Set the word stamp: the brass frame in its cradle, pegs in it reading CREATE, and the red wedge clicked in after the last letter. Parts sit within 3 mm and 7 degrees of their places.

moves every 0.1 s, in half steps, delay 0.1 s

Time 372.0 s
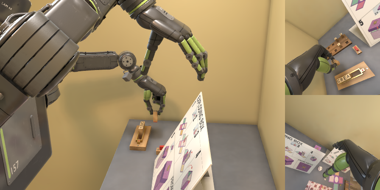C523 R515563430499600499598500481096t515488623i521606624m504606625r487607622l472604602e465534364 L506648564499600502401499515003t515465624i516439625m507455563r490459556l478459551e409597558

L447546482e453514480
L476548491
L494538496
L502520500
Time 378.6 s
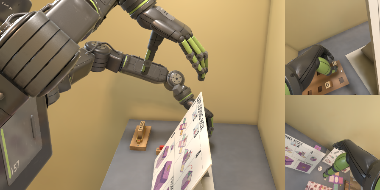C523 R515563430500600499598500481096t515488623i521606624m504606625r487607622l472604602e465533364 L549661538494594468401499515012t515472624i515434626m506457574r490460566l478461560e458589555

L498514500t500496500i500505500
L498510498t500496500i500505500
Lt500498500i500502500
Lt501496498i501505498
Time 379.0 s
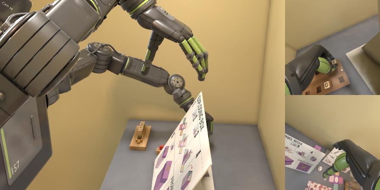C523 R515563430500600499598500481096t515488623i521606624m504606625r487607622l472604602e465533364 L549665539493594468401499516004t515467625i515439626m506457574r490460566l478461560e459590555

Lt501492497i502509497m500500497r500500497l500500498
Lt501489496i502512496l501500497
Lm500500497r500500497
L496492498m500500497r500500497l501499497
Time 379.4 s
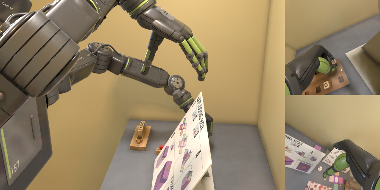C523 R515563430500600499598500481096t515488623i521606624m504606625r487607622l472604602e465533364 L549665538493594468401499516003t515467624i516440625m506456572r490460564l479461558e459590555

L496476498m500500497r500500497
L490458500m500500497r500500497l500500498
L458458512m500500497r500500497l500500498
L425466523
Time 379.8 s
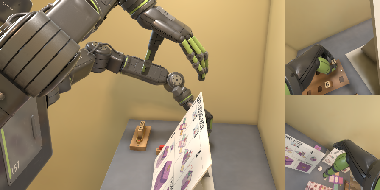C523 R516563430499600499598500481096t515488623i521606624m504606625r487607622l472604602e465533364 L548661539493594468401499516003t515466624i516440625m506456568r490460560l479460555e457589556

L403478530m500500497r500499498l500499498
L395490533
L393496533498500500500m500500497r500499498l500499498e394524507
L395496531
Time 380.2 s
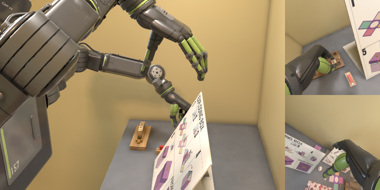C523 R515563430500600499598500481096t515488623i521606624m504606625r487607622l472604602e465533364 L529657545494594468401499515003t515466624i516440625m506456565r490459558l479459552e436591561

L397496531500500500500
L397496533m500499499r499498499l500499500
L405498528
L419500524
